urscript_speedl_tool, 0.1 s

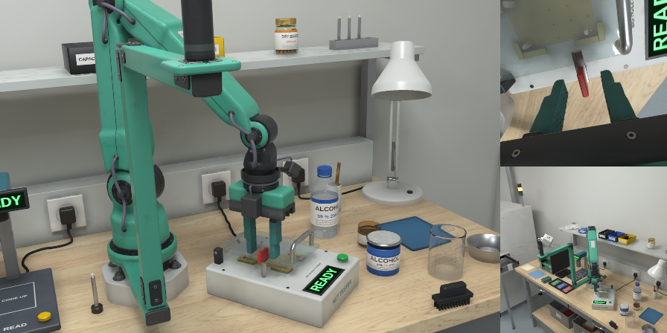R 8 441 907, 0 100 0, 85 0 -53, 38. Camera 560, -1 30 95, 100 4 0

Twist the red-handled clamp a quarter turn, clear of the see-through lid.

speedl(in_tool([0.000, 0.000, 0.000, 0.00, 0.00, 0.00]), a=5)
rq_move(166)
